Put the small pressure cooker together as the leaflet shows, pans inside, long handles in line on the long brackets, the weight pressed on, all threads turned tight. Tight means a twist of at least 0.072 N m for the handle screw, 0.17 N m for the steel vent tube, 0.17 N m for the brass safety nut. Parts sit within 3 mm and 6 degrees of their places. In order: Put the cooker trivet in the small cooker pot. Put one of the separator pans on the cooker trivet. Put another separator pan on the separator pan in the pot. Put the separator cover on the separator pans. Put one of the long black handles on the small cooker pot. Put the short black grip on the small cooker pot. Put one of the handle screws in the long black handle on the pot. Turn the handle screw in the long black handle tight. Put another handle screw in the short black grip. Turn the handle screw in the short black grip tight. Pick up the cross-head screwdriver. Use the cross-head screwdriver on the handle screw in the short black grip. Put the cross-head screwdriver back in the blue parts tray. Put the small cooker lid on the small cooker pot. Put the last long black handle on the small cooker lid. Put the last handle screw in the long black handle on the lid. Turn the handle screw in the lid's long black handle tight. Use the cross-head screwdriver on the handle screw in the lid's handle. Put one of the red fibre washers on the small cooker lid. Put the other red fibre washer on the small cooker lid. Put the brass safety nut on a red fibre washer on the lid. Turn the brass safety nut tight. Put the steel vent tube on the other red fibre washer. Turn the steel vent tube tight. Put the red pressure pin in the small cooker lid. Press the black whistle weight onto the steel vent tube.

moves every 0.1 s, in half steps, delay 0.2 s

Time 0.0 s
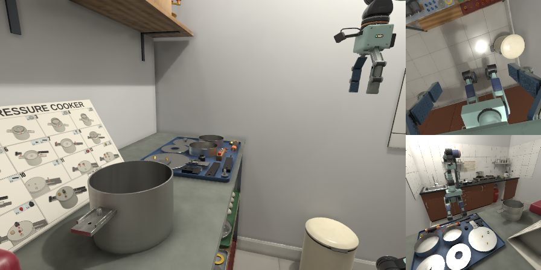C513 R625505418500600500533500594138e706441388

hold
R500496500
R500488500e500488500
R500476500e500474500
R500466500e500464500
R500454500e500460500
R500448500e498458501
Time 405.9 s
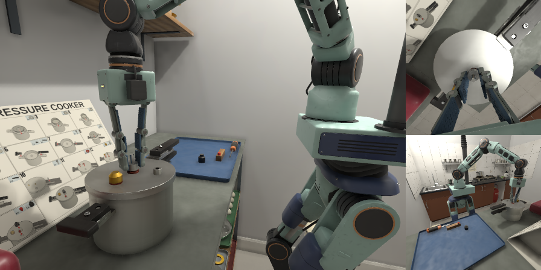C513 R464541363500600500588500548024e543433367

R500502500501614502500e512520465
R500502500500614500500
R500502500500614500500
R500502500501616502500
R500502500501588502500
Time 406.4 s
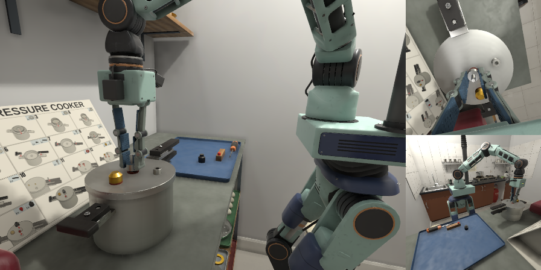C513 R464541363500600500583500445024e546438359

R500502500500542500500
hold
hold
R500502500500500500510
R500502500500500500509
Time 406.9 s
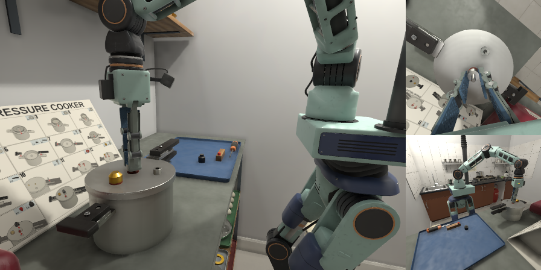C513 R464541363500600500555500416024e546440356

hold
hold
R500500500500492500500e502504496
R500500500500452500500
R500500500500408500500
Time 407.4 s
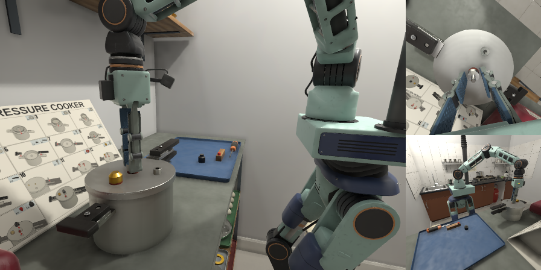C513 R464541363500600500561500421033e546440356

R498498501500390500500
R498498501500386500500
R500498500500386500500
R500500500500386500500e493484525
R500500500500386500500
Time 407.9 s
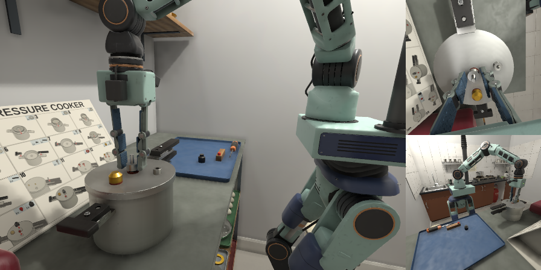C513 R464541363500600500600500502033e544435363

R500500500500384500500
R501500502500386500500
R500500500500386500500
R499498498502386499500
R500500500502384499500e491492526
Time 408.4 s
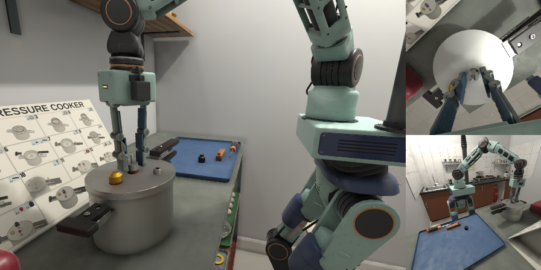C513 R464541363500600500545500589033e542431372

R500500500500386500500
R500500500500386500500
R500500500500386500500
R500500500499386498500
R500500500499386498500e489496527
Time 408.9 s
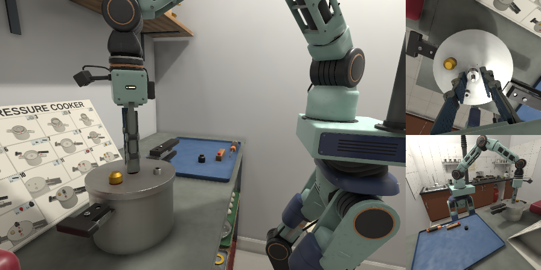C513 R464541363499600500441499581033e539428380

R500500500500386500500
R502500499500386500500
R500500500500388500500
R498500501500388500500
R500500500500386500500
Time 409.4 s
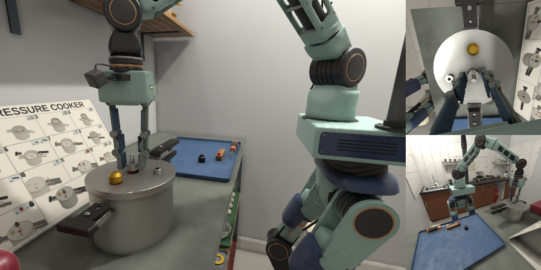C513 R464541363500600500401500484033e536428388

R500500500500386500500
R500500500500388500500e491502526
R500500500500386500500
R500500500500394500467
R500500500500434500500
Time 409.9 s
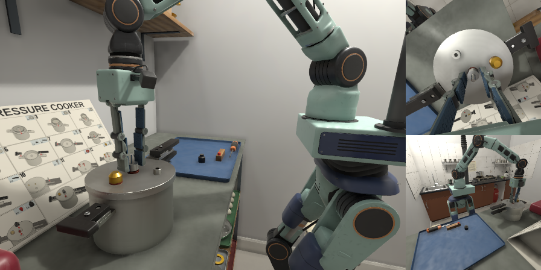C513 R464541363500600501468500405033e532428396

R500500500498478501500
hold
R502500499499508498500
R500500500499548498500
R500500500500592500500
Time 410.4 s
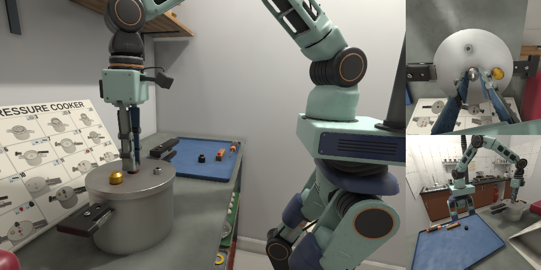C513 R464541363500600500495500400024e532429399

R502502499500610500500
R502502499500614500500e514498464
R499502498500616500500
R499502498500612500500
R499502498500614500500
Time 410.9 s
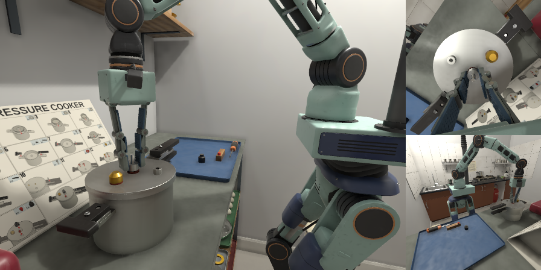C513 R464541363500600500414500450024e535428391

R500502500500614500500
R499502498500614500500
R499502498500614500500e511504463
R499502498500614500500
R500502500500614500500
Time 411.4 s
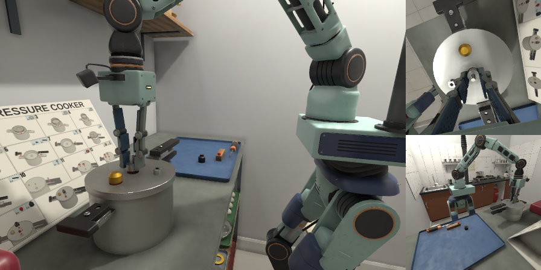C513 R464541363500600500416500554024e538428383

R498502501500612500500
R498502501500614500500
R498502501500616500500
R501502502500616500500e511514463
R501502502500616500500
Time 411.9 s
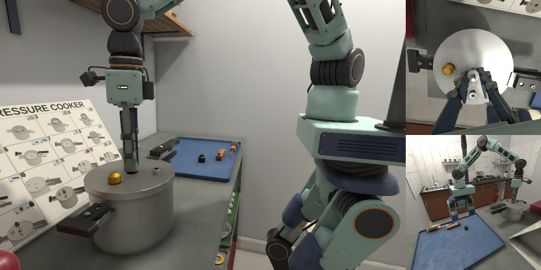C513 R464541363500600500508500600024e541430375

R501502502500616500500
R499502503500612500500
R499502503500614500500
R501502502500614500500e510518466
R501502502500616500500
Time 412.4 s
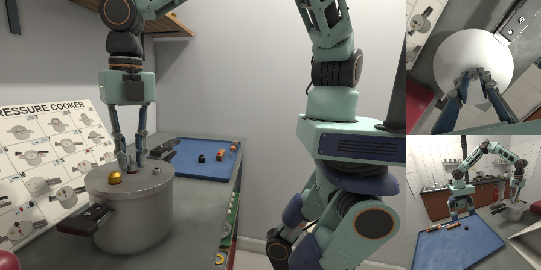C513 R464541363500600500596500528024e543433366

R501502502500614500500
R501502502500614500500
R501502502502614499500
R503502501502608499500e509526467
R502502499502566499500
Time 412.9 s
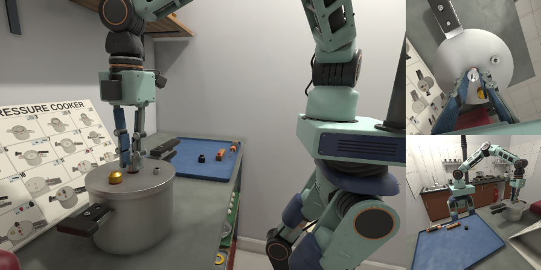C513 R464541363500600499577500436024e546439358

R502502499500522500500
R500502500
hold
R500502500502500499510
R500502500502500499509
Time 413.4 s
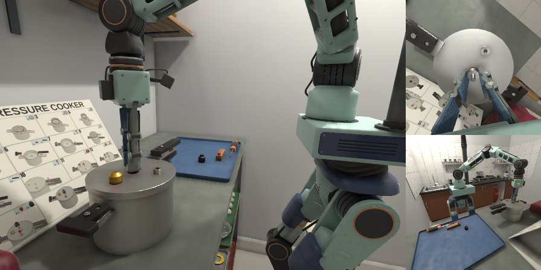C513 R464541363500600499554500416024e546441355

hold
hold
R500500500498490501500
R500500500500450500500
R500498500500410500500
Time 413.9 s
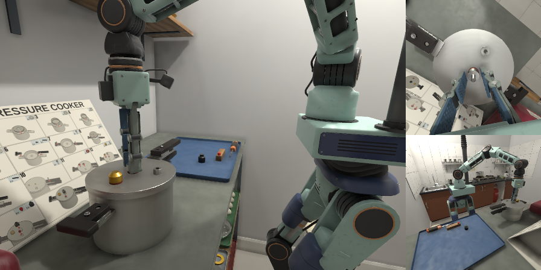C513 R464541363500600500557500418033e546441356

R500498500500392500500
R500500500500386500500e494480526
R500500500500384500500
R500500500500386500500
R500498500500386500500
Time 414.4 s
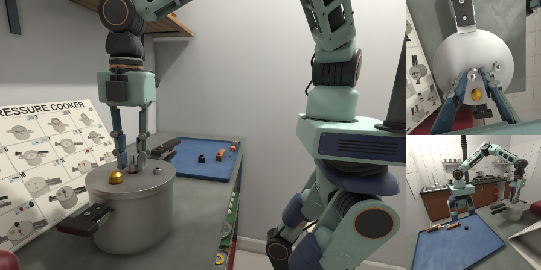C513 R464541363500600500600500502033e544435363

R498498501500386500500
R500500500500386500500e491488526
R500500500500384500500
R502500499502384499500
R500500500502388499500
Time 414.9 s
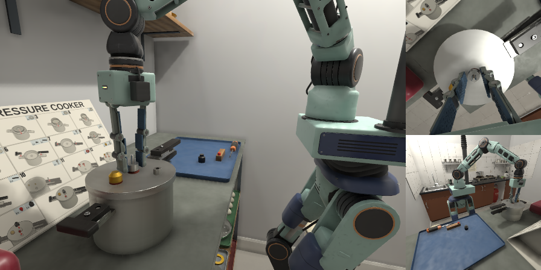C513 R464541363499600500543500590033e542431371

R500500500500388500500
R500498500499388498500
R501500502499386498500
R500500500500384500500e491496526
R500500500500386500500
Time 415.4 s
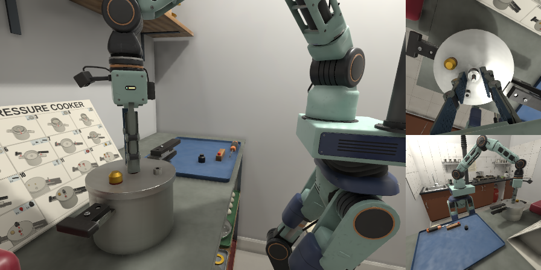C513 R464541363500600500441500581033e538428380

R500500500500384500500
R498500501500386500500
R500500500500388500500
R502500499500386500500
R500500500500386500500e491500526
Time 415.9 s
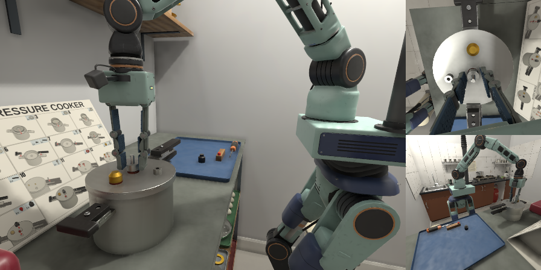C513 R464541363500600500403500474033e536428388

R500500500500386500500
R502500499500386500500
R500500500500388500500
R500500500500392500467
R500500500500434500500
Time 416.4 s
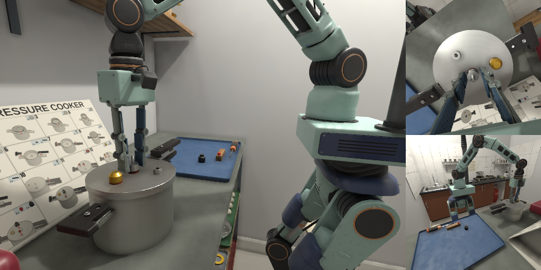C513 R464541363500600500468500405033e533428396

hold
hold
R500500500499508498500
R500500500499548498500
R500500500500592500500
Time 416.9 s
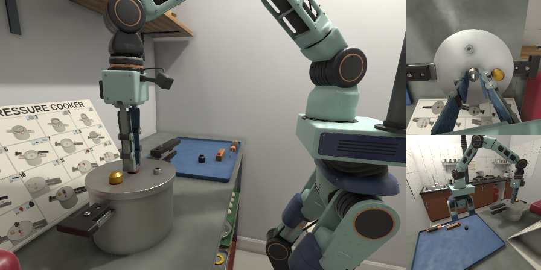C513 R464541363500600500490500400024e532429399

R502502499500612500500e517492464
R500502500500614500500
R500502500501616502500
R500502500501612502500
R500502500500616500500
